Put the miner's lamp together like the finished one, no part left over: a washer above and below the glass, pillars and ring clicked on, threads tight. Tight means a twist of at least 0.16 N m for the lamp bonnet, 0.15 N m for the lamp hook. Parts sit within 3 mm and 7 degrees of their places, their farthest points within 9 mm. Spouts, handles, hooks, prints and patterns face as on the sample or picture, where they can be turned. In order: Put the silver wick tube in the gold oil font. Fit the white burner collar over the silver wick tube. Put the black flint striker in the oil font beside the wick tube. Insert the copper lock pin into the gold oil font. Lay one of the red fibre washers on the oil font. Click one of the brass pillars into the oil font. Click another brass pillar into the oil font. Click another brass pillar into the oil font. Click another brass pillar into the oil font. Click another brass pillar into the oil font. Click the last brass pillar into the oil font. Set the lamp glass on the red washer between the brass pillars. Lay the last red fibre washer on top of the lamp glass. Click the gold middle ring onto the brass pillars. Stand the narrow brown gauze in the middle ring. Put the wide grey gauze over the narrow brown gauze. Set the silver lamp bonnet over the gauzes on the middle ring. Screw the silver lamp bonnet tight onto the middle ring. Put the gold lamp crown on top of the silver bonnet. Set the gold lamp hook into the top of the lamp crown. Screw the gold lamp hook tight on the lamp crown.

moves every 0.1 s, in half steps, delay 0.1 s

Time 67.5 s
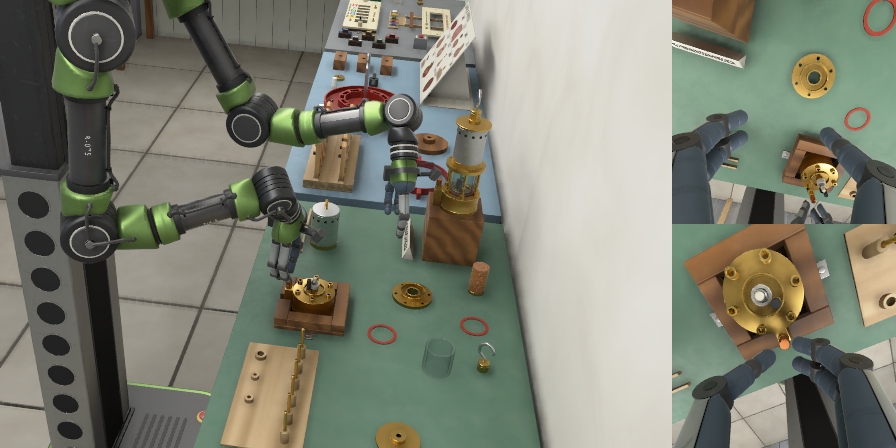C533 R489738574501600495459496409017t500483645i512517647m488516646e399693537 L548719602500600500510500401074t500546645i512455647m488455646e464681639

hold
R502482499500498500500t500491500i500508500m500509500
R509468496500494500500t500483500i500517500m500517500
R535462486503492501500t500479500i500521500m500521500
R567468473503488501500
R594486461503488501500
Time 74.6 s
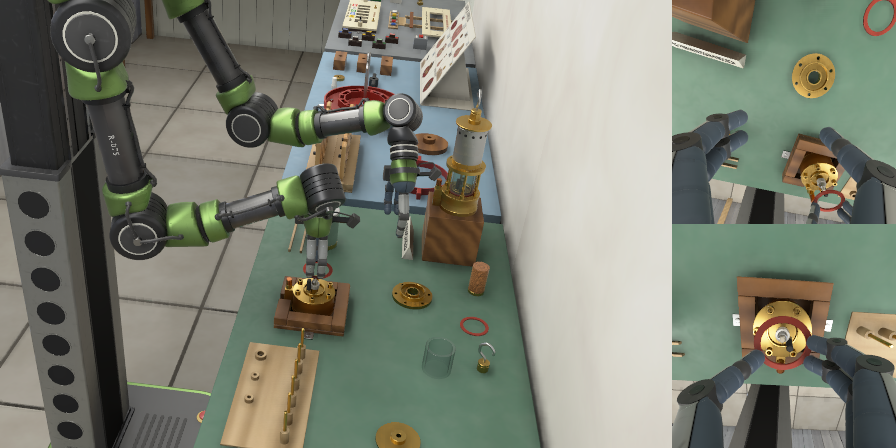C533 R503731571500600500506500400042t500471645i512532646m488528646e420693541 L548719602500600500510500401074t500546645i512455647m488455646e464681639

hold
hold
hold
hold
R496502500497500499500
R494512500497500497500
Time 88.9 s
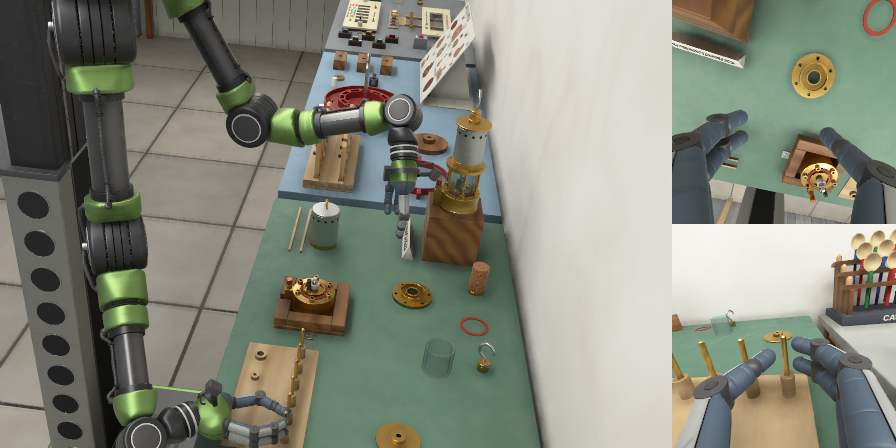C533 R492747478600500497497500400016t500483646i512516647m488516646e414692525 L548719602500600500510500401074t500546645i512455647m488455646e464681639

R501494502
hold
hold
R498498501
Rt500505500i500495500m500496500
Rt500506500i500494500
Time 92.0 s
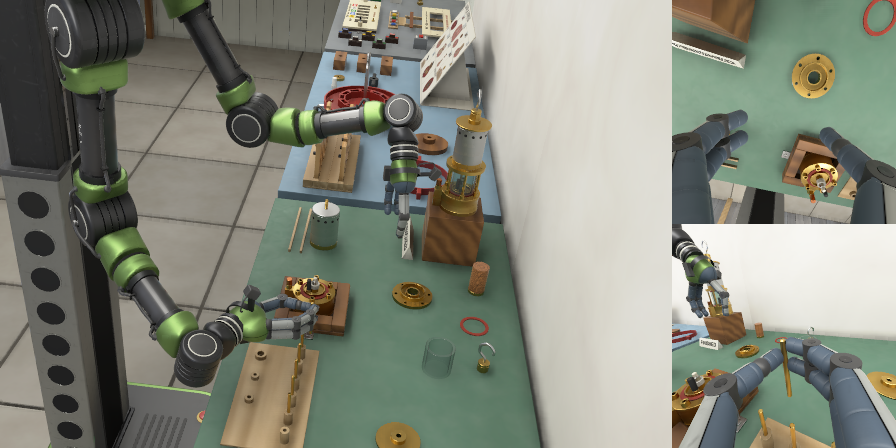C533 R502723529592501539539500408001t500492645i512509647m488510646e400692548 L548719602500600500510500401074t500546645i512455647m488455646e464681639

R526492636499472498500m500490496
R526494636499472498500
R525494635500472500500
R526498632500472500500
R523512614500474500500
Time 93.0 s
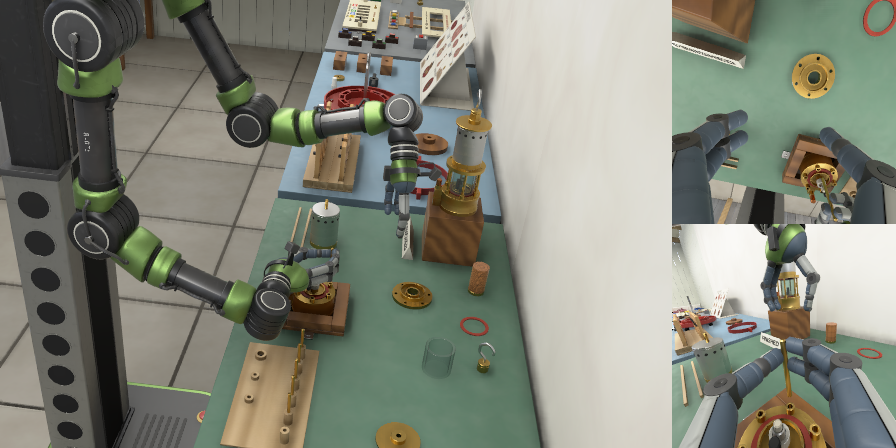C533 R511728574573500569569500427001t500492645i512509647m488510646e406693541 L548719602500600500510500401074t500546645i512455647m488455646e464681639

hold
R498500501
hold
hold
R500504500501498502500
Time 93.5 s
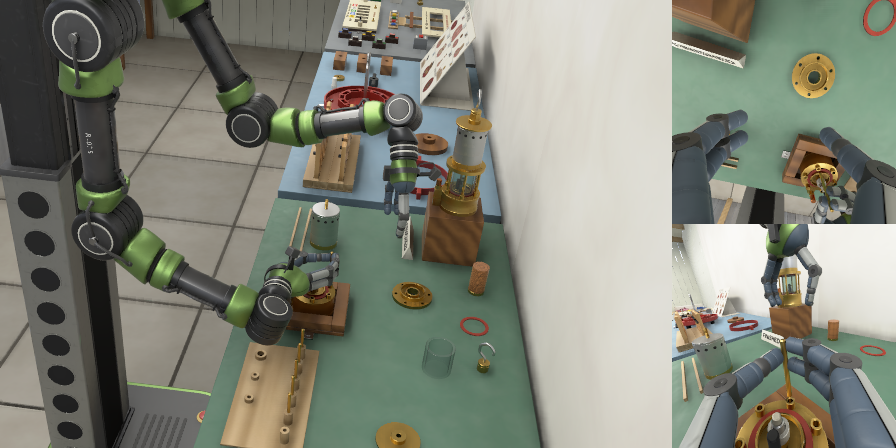C533 R511729574572501569569500428001t500492645i512509647m488510646e406693541 L548719602500600500510500401074t500546645i512455647m488455646e464681639

R500506500501496502500
R500510500503496501500
R500510500
R500512500501498502500
R500510500
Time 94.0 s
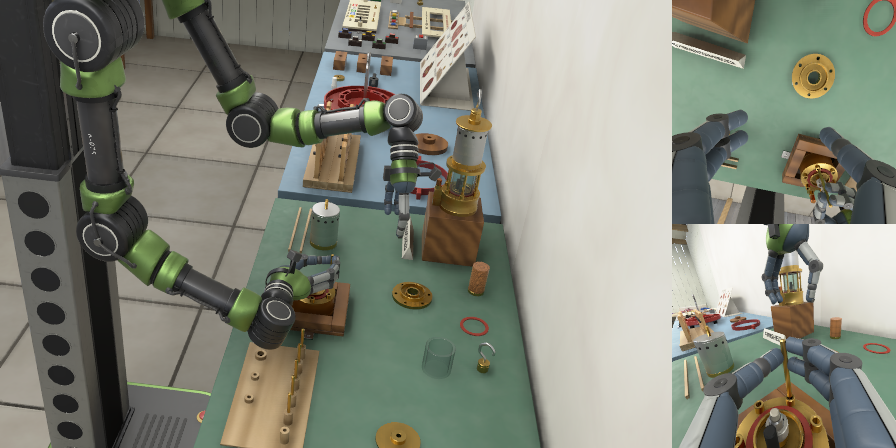C533 R512731574571500570570502429001t500492645i512509647m488510646e408693540 L548719602500600500510500401074t500546645i512455647m488455646e464681639

R498510501
R498510501
R498510501
R498508501
hold
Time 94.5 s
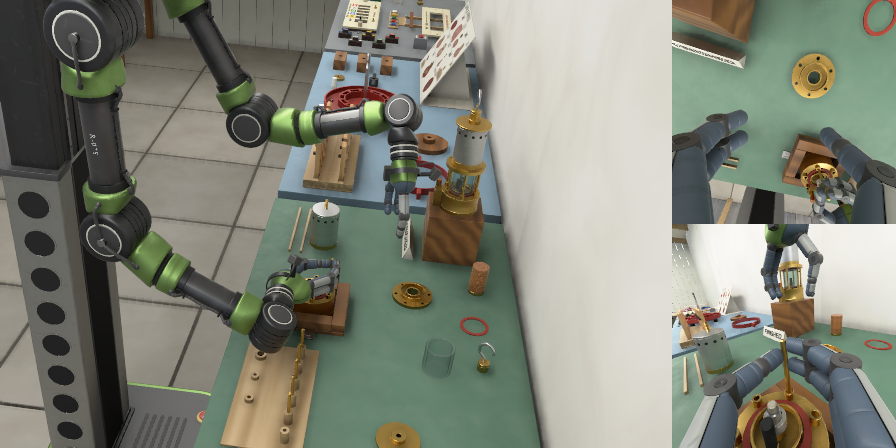C533 R512734574571501571571502429001t500492645i512509647m488510646e410693540 L548719602500600500510500401074t500546645i512455647m488455646e464681639

Rt500512495m500489495
hold
hold
R498502501t500517491i500485493m500485493
R498504501t500519489i500483492m500484492
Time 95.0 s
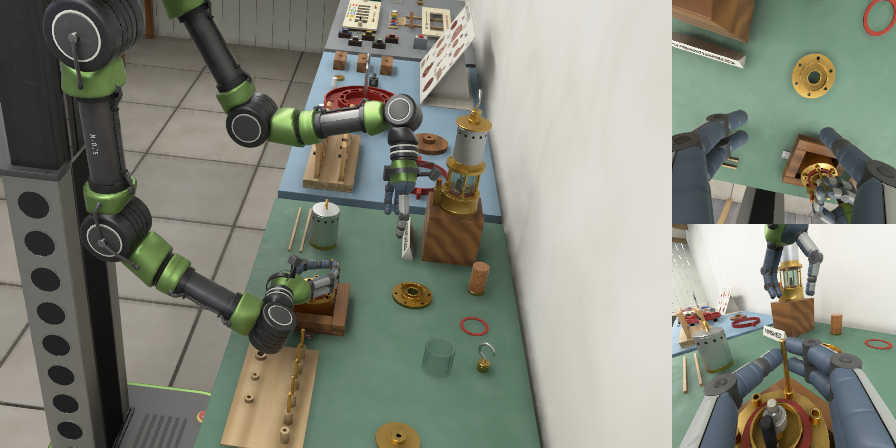C533 R512734574571501571571502429001t500491645i512509646m488509646e410693540 L548719602500600500510500401074t500546645i512455647m488455646e464681639

R498508501
R498510501t500519490
R498512501m500484492
R496512500
R496512500
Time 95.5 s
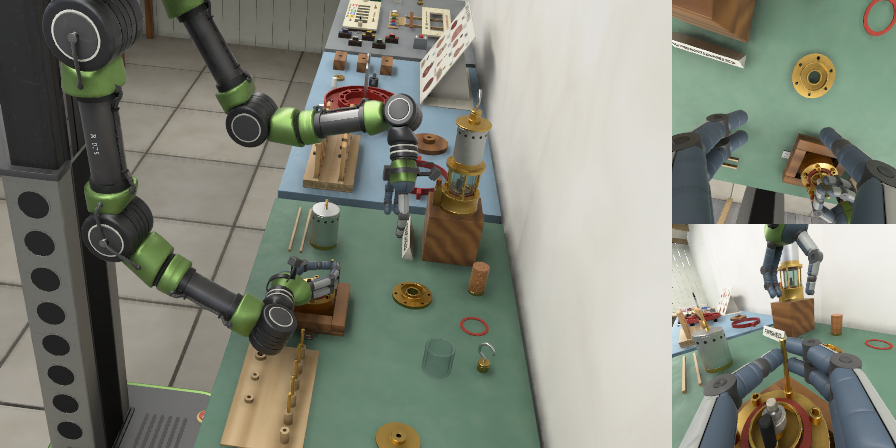C533 R512735574571500571571502429000t500492645i512509646m488509646e411693539 L548719602500600500510500401074t500546645i512455647m488455646e464681639

hold
R498504501
R496496500
R496494500
hold
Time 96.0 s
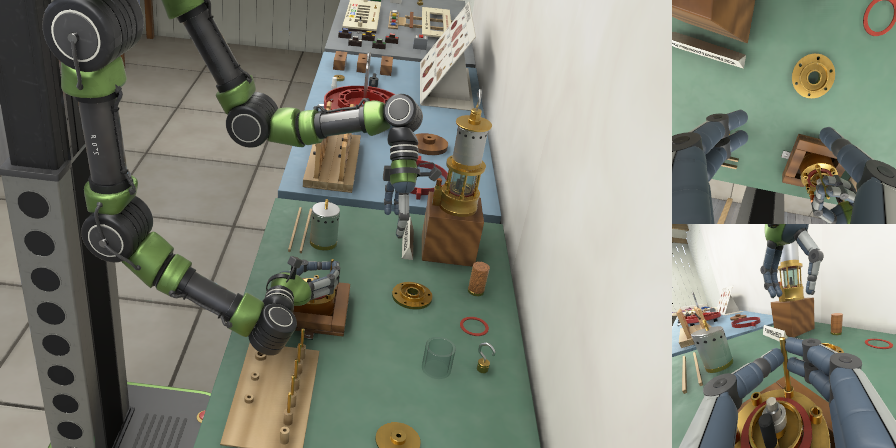C533 R512735574571501571571502429000t500492645i512509646m488509646e411693539 L548719602500600500510500401074t500546645i512455647m488455646e464681639

hold
hold
hold
R498494501t500514493i500487494m500487494
R498492501t500505498i500495498m500496498
Rt500499500i500501500m500501500
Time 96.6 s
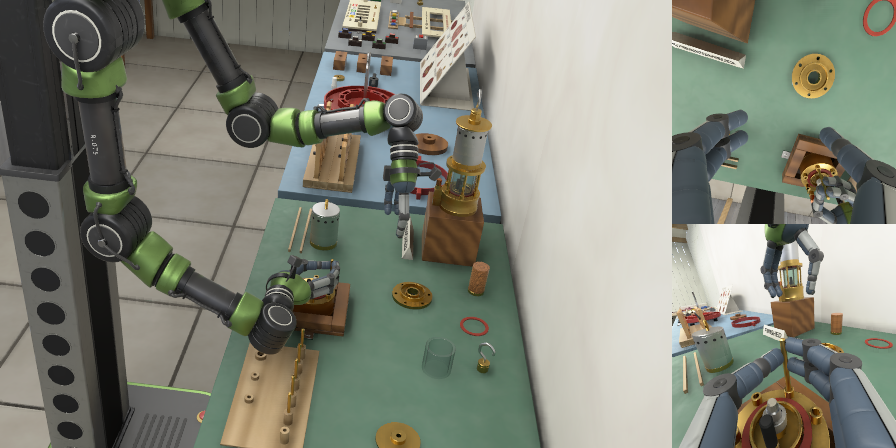C533 R512734574571501571571502429001t500491645i512509646m488509646e410693540 L548719602500600500510500401074t500546645i512455647m488455646e464682639

Rt500498500i500502500m500502500
Rt500497500i500503500m500503500
Rt500497500i500504500m500504500
Rt500497500m500503500
R498498501t500496500i500504500
R498482501m500502500
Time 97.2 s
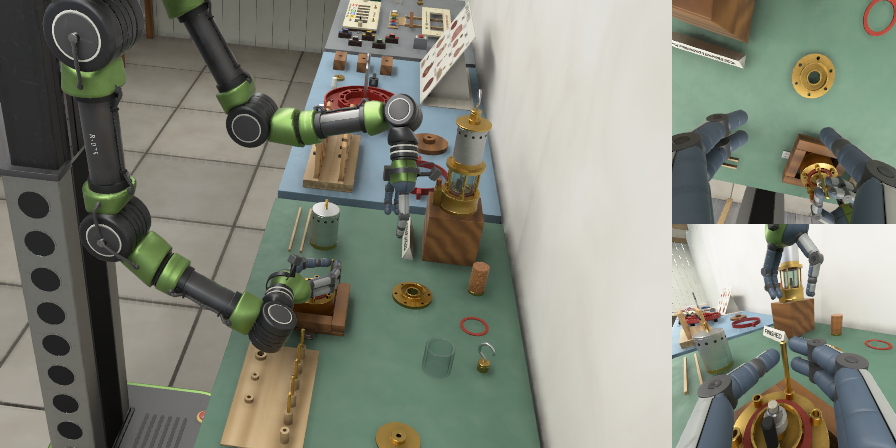C533 R512733574571501571571502429011t500487645i512514647m488514646e410693540 L548719602500600500510500401074t500546645i512455647m488455646e464681639

R498462501t500497500
R498438501500504500500
R496424495500510500500
R488432466501520497500
R480452430501528497500
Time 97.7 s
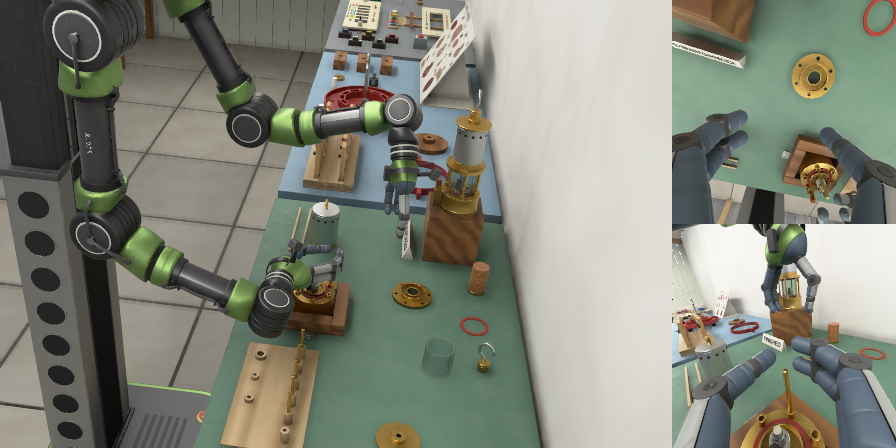C533 R511722573574501567567502426016t500483645i512516647m488516646e402693542 L548719602500600500510500401074t500546645i512455647m488455646e464681639

R473482399501532497500
R472504384499532498500
R469520379499530498500
R470524376500530500500
R470526376500530500500
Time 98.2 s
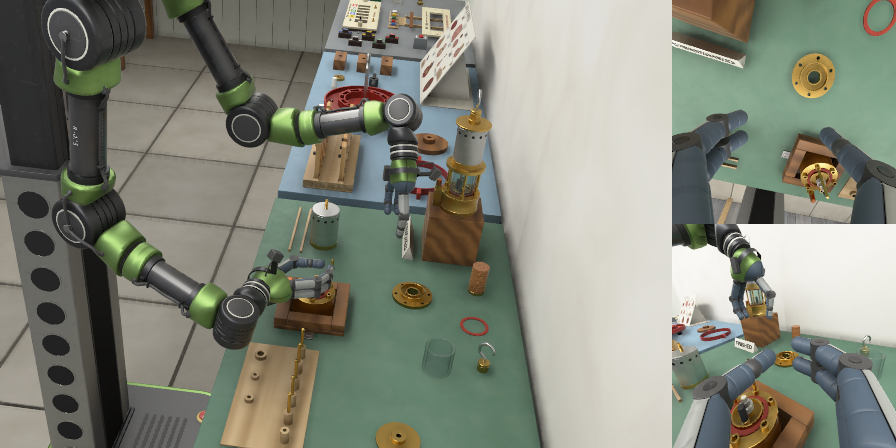C533 R506722548587501549549501413016t500483645i512516647m488516646e396692548 L548719602500600500510500401074t500546645i512455647m488455646e464681639

R470526376500530500500
R470524376499530498500
R470524376499530498500
R470524376499530498500
R470526376500530500500
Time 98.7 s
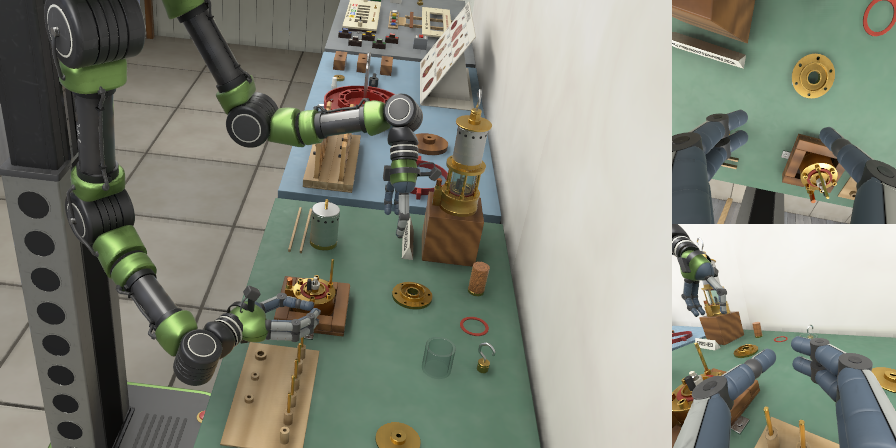C533 R501727523595500530530501405016t500483645i512516647m488516646e400692550 L548719602500600500510500401074t500546645i512455647m488455646e464681639

R472524373500532500500
R470526376500532500500
R473534381498532501500
R475544393498532501500
R483560427498526501500
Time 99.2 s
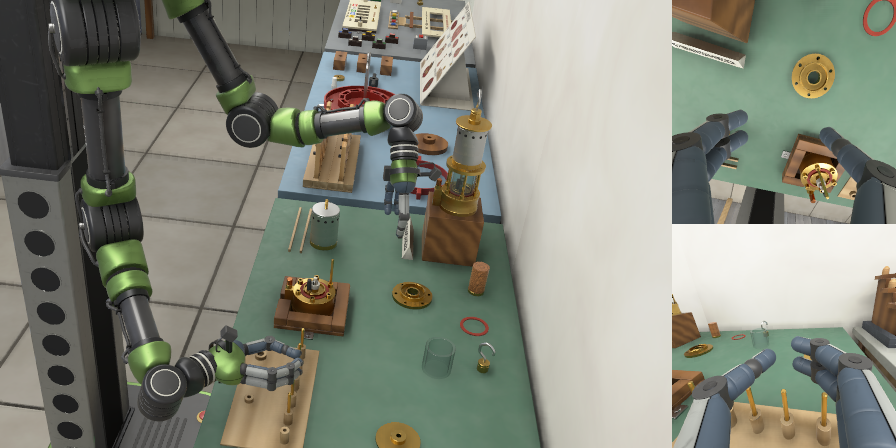C533 R495733496600500508508500400016t500483645i512516647m488516646e407693544 L548719602500600500510500401074t500546645i512455647m488455646e464681639

R489570463500518500500
R496566491500510500500
R498552501
R499530503
R497514503
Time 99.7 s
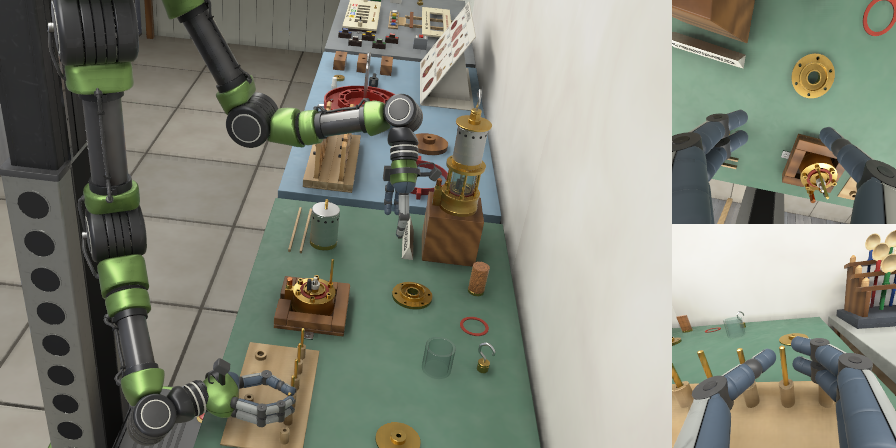C533 R494746489600499497497500400016t500483645i512516647m488516646e411693536 L548719602500600500510500401074t500546645i512455647m488455646e464681639

hold
hold
hold
Rt500504501i500495500m500496501
R498496501
Rt500505500i500495500m500496500
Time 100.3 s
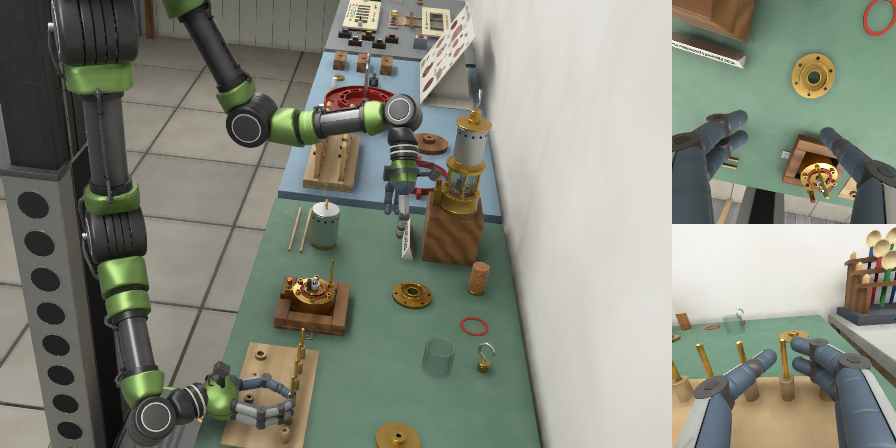C533 R493747489600500497497500400013t500485646i512514647m488514647e411693535 L548719602500600500510500401074t500546645i512455647m488455646e464681639

Rt500506500i500495500m500494500
Rt500506500i500495500m500494500
Rt500506500i500494500m500494500
Rt500504498i500497498m500497498
Rt500508495i500494496m500494496
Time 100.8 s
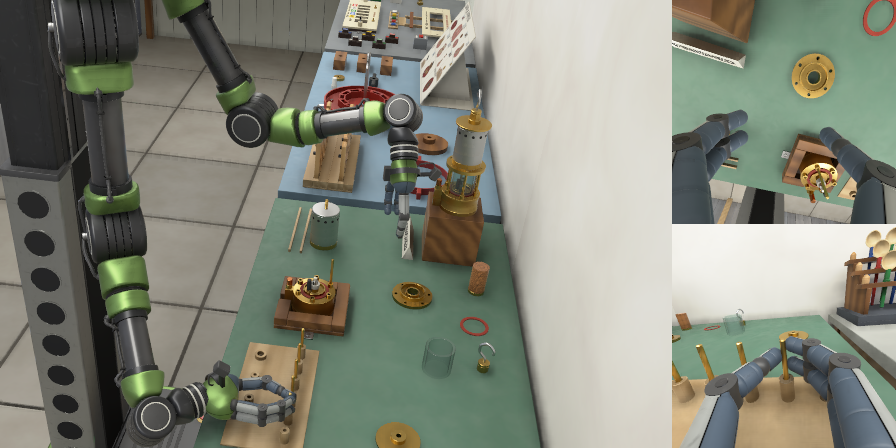C533 R493747489600500497497500400003t500490647i512509648m488509648e411693535 L548719602500600500510500401074t500546645i512455647m488455646e464681639

Rt500513493i500490495m500491495
R496496502m500490496
R496480502
R496460502
R498438501500498500500
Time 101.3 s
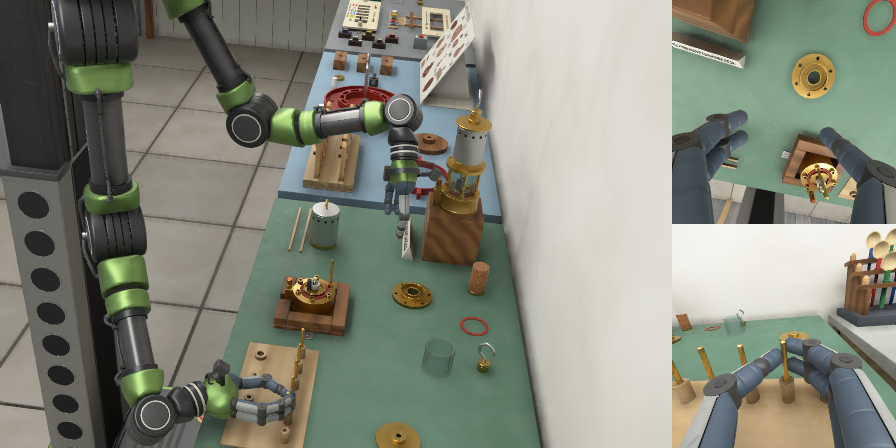C533 R493745489600500497497500400000t500491645i512509646m488509647e411693536 L548719602500600500510500401074t500546645i512455647m488455646e464681639

R498420505500492500500
R501408519500482500500
R503406540499472498500
R508428572499468498500
R512456601499466498500
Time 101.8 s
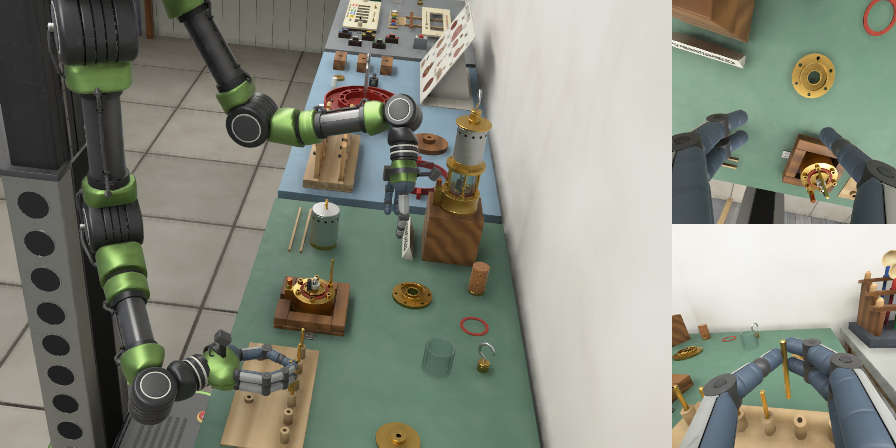C533 R494728493600500508508500400000t500491645i512509646m488509647e408693543 L548719602500600500510500401074t500546645i512455647m488455646e464681639

R514478622500466500500
R513488631500466500500
R514490633499466498500
R513492631499468498500
R515494630501468497500
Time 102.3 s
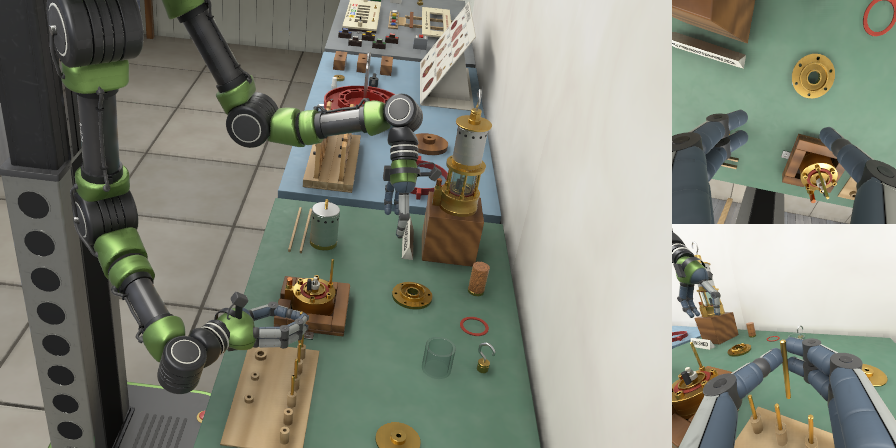C533 R497724520594501533533500406000t500491645i512509646m488509647e403692549 L548719602500600500510500401074t500546645i512455647m488455646e464681639

R515494630502468499500
R515494630500466500500
R515492630500466500500
R515492630500468500500
R515494630500468500500
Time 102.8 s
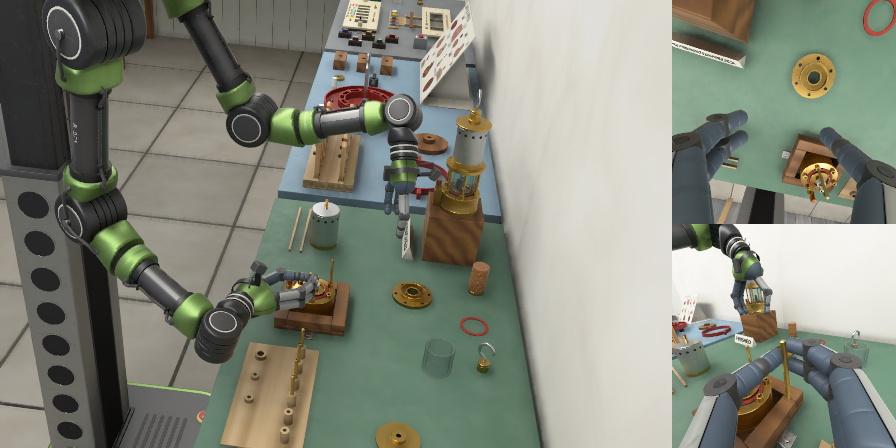C533 R501722549584500554554500416000t500491645i512509646m488509647e396692549 L548719602500600500510500401074t500546645i512455647m488455646e464681639

R515494630499468498500
R517498625499468498500
R514514607500468500500
R511532580500470500500
R506542547500478500500
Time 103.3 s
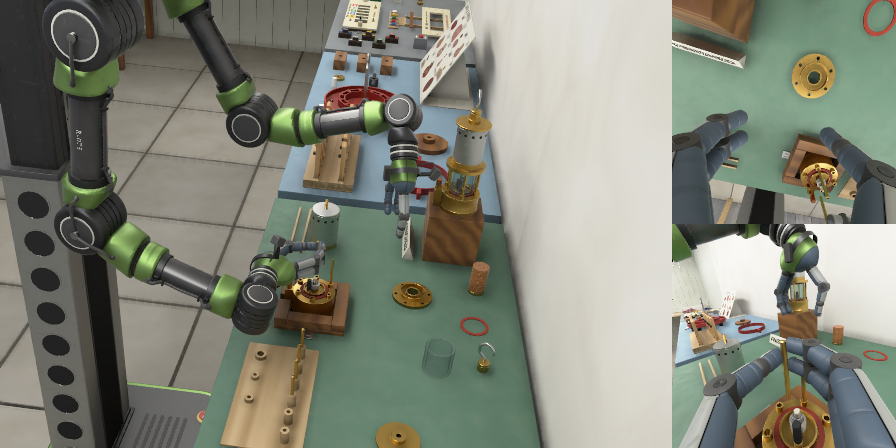C533 R504724577568500574574500432000t500491645i512509646m488509647e400693542 L548719602500600500510500401074t500546645i512455647m488455646e464681639

R504540520500486500500
R500528506
R498512501
hold
hold
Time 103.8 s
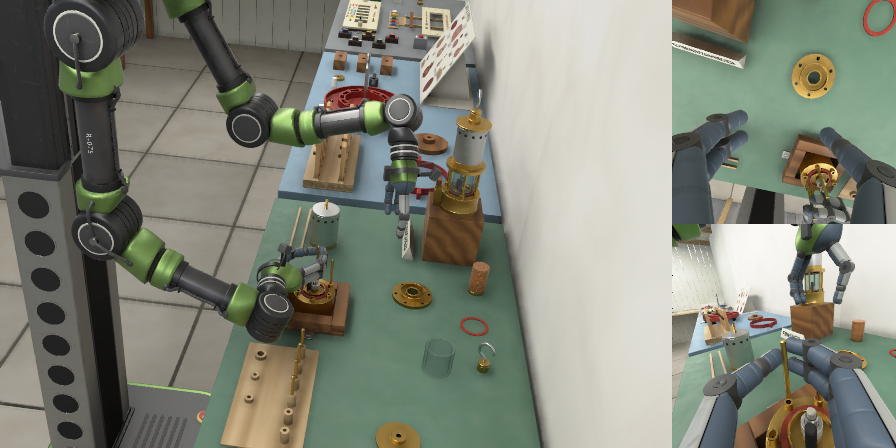C533 R504729579563500578578500437000t500491645i512509646m488509647e406693541 L548719602500600500510500401074t500546645i512455647m488455646e464681639

hold
R498500501
R499504503
R499506503
R499508503498500501500
R499510503
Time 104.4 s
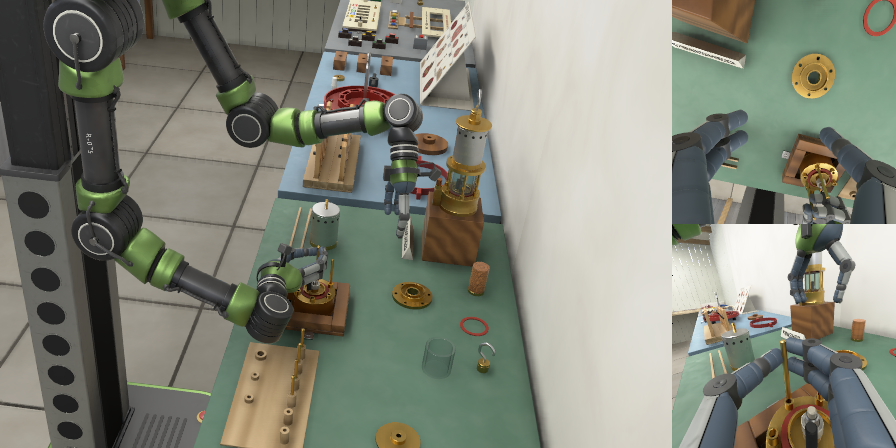C533 R504730580563500578578500437000t500491645i512509646m488509647e406693540 L548719602500600500510500401074t500546645i512455647m488455646e464681639

R499512503
R498512501
R498510501
R498510501
R498508501
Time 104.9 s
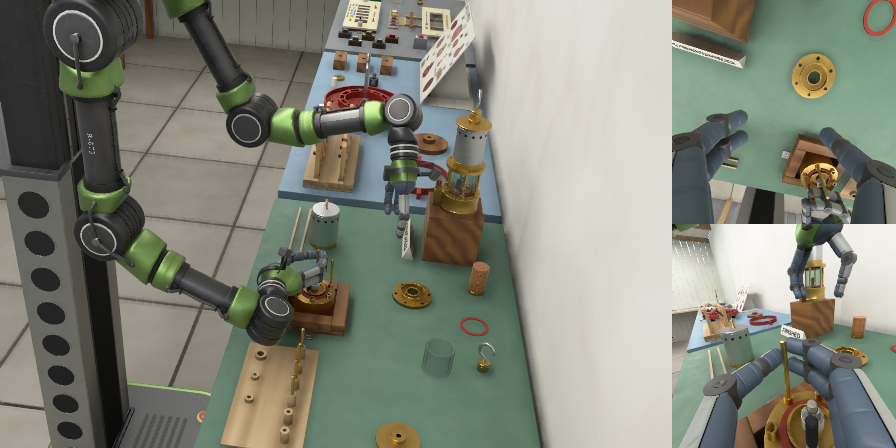C533 R505732580563501578578500437000t500491645i512509646m488509647e407693540 L548719602500600500510500401074t500546645i512455647m488455646e464681639

R498506501t500511495m500490495
hold
hold
hold
R496502502t500516492i500485493m500486493
R498504501t500518490i500484492m500484492
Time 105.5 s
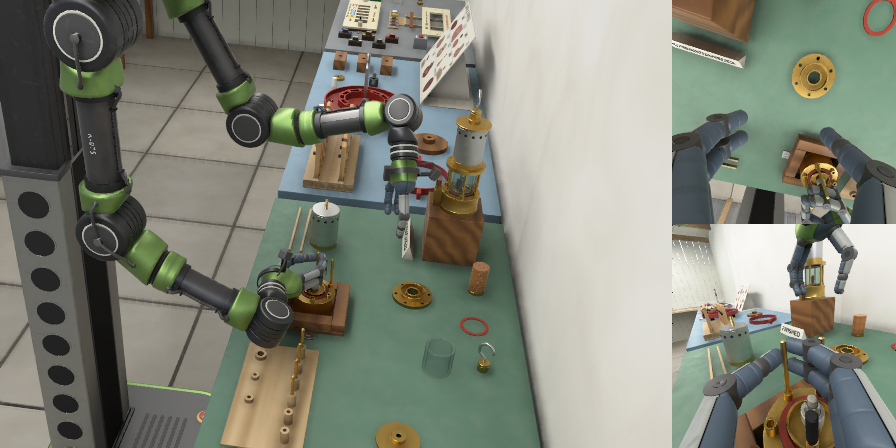C533 R505734580563501578578500437000t500491645i512509646m488509646e408693540 L548719602500600500510500401074t500546645i512455647m488455646e464681639

R497506499
R497510499t500518491
R497512499
R498514501
hold
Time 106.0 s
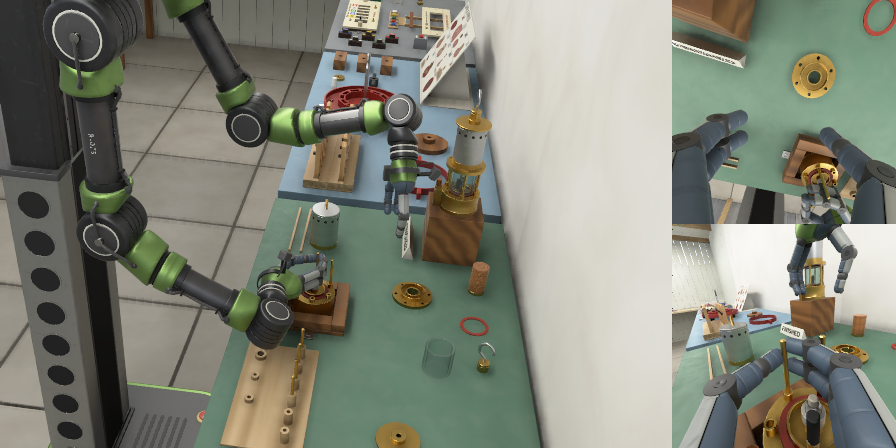C533 R505734580563500578578500437000t500492644i512508646m488508646e409693540 L548719602500600500510500401074t500546645i512455647m488455646e464681639

R496510500
R495500498
R491490495
R491488493
hold
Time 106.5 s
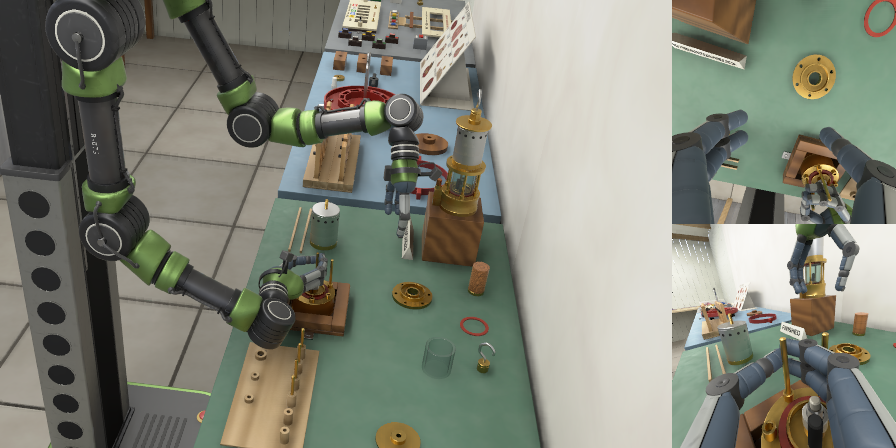C533 R505735581563501578578500437000t500496643i512504644m488504644e408693540 L548719603500600500510500401074t500546645i512455647m488455646e464682639

hold
Ri500490495
Rt500513493
Rt500510495i500492497m500491496
R497496497t500503499i500497499m500497499
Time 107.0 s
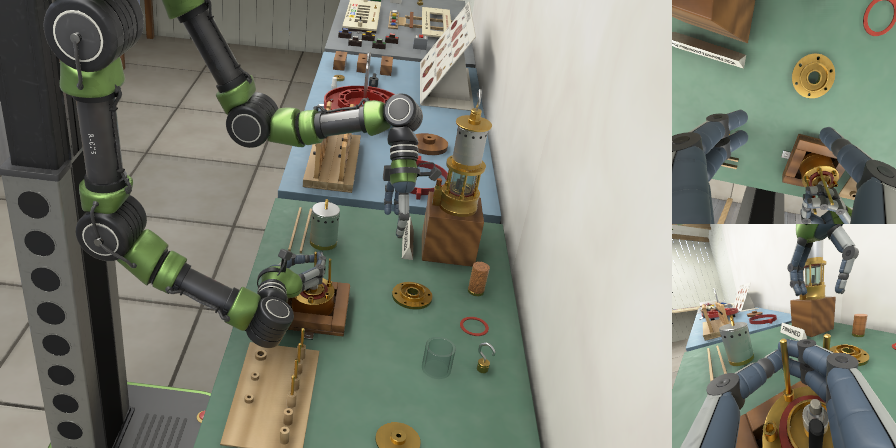C533 R505734580563501578578500437000t500496643i512503644m488504644e408693540 L548719602500600500510500401074t500546645i512455647m488455646e464681639

R496494495t500499500i500501500m500501500
Rt500498500i500502500m500502500
Rt500497500i500503500m500503500
Rt500497500i500504500m500504500
Rt500493500i500507500m500507500
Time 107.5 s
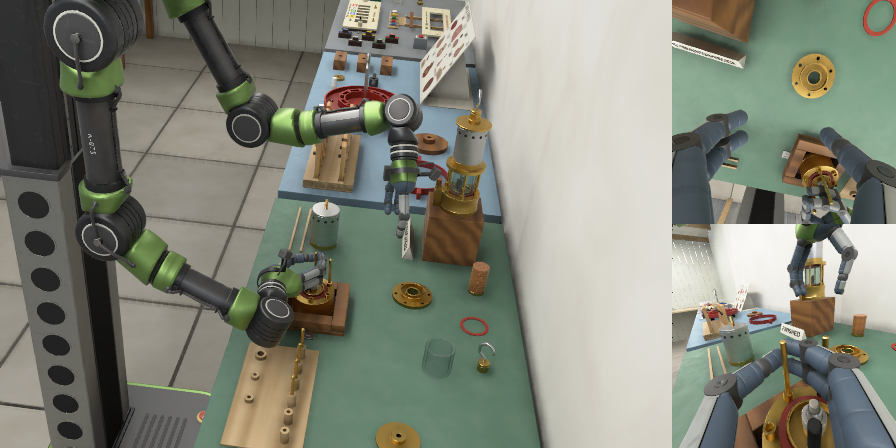C533 R505734580563501578578500437000t500493644i512506645m488507645e408693540 L548719602500600500510500401074t500546645i512455647m488455646e464681639

Rt500492501i500508501m500508501
Rt500493500i500508501m500505501
R498498501t500497501i500504501m500502501
R498488501i500502501m500501501
R498470501
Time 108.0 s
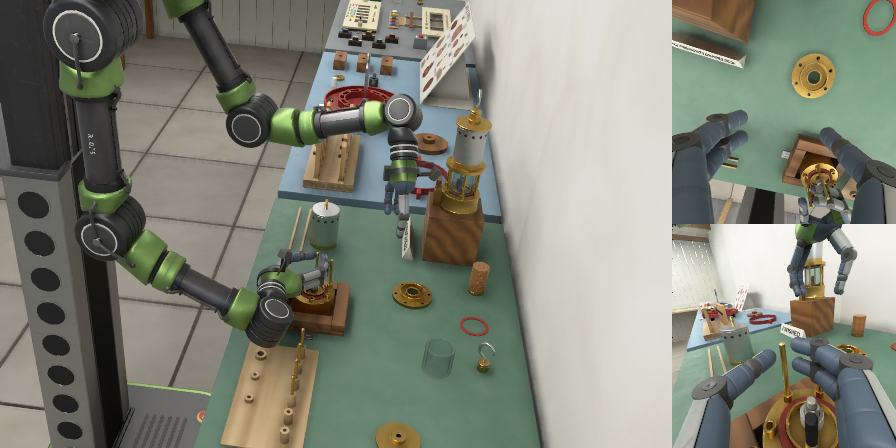C533 R504733580563501578578500437016t500483645i512516646m488515646e407693540 L548719602500600500510500401074t500546645i512455647m488455646e464681639

R496446502499504498500
R496424502499510498500
R492424480500520500500
R487444443502530499500
R482476404502536499500
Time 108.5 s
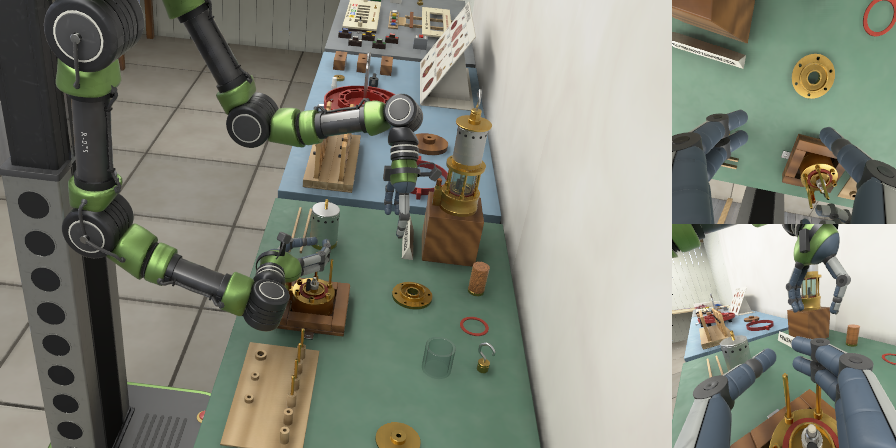C533 R504722579567501574574499433016t500483645i512516647m488516647e400693542 L548719602500600500510500401074t500546645i512455647m488455646e464681639

R481502380501538497500
R480518372502538499500
R481526369502538499500
R479528370500540500500
R480528368499540498500
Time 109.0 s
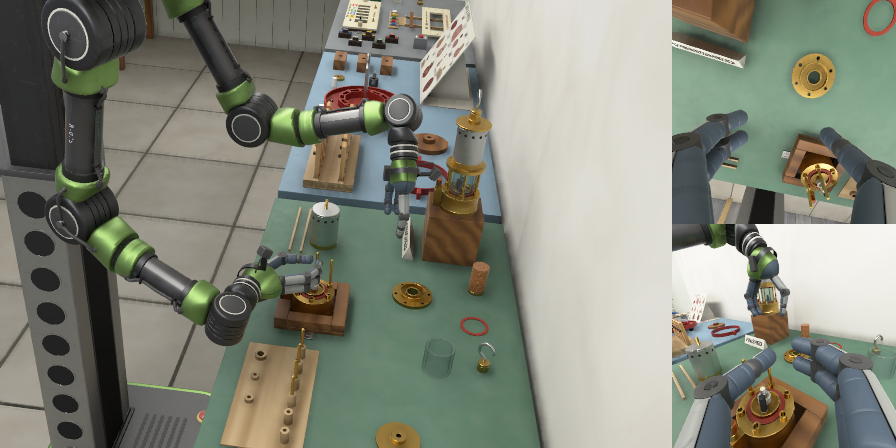C533 R501722555584501554554500416016t500483645i512516647m488516647e393691549 L548719602500600500510500401074t500546645i512455647m488455646e464681639

R478528368500538500500
R480528368500538500500
R480528368500538500500
R480528368500538500500
R481532369500540500500
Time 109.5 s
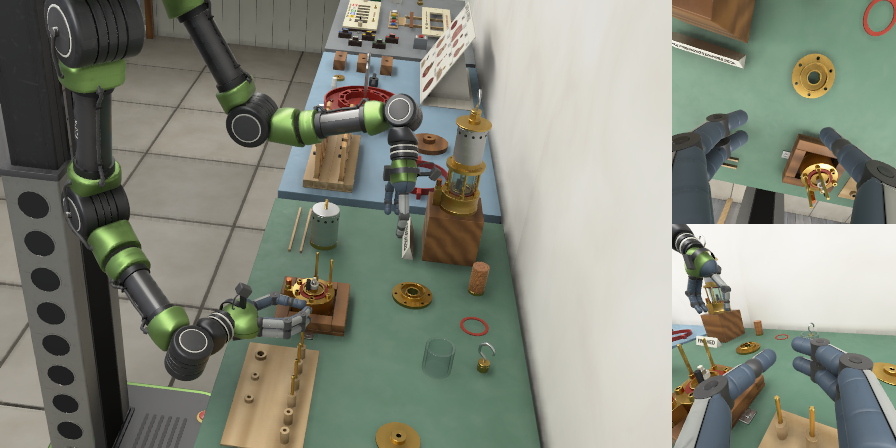C533 R497728526596500528528500404016t500483645i512516647m488516647e398692553 L548719602500600500510500401074t500546645i512455647m488455646e464681639

R481538376500540500500
R485552400500536500500
R490568439500530500500
R496574474500520500500
R497566493
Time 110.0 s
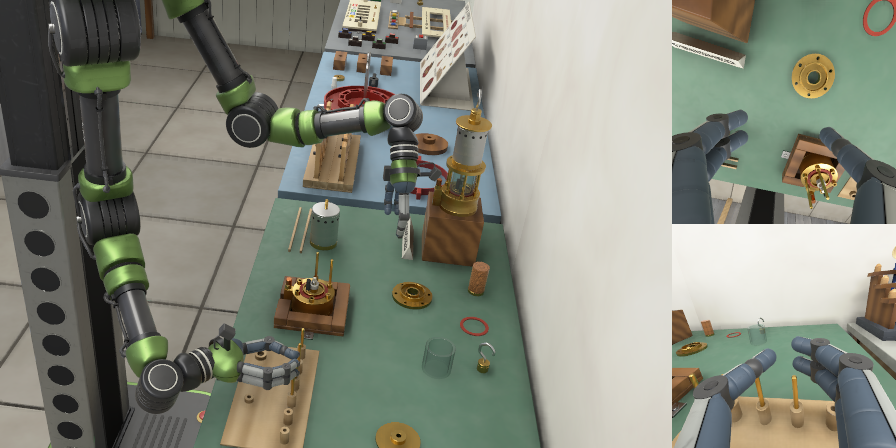C533 R494737501600500502502500400016t500483645i512516647m488516647e405693548 L548719602500600500510500401074t500546645i512455647m488455646e464681639

R497544499498504501500
R498522501
hold
hold
hold
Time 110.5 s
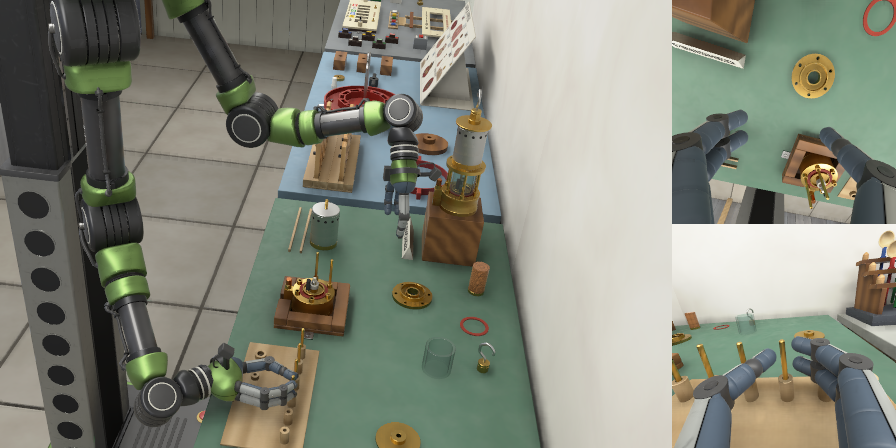C533 R494747500600500497497499400016t500483645i512516647m488516647e407693544 L548719602500600500510500401074t500546645i512455647m488455646e464681639

R499500503t500504500i500496500m500495500
Rt500505500i500495500
R499500503t500505500i500495500m500494500
Rt500505500i500495500m500494500
Rt500505500i500495500m500494500
Rt500501500i500495500m500499500
